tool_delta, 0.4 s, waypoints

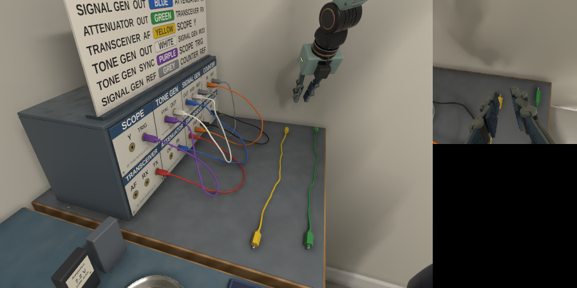R 268 299 791, -4 86 50, 100 1 6, 22. Camera 440, -1 51 86, 100 3 0

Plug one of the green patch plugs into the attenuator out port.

R452567571476501540500
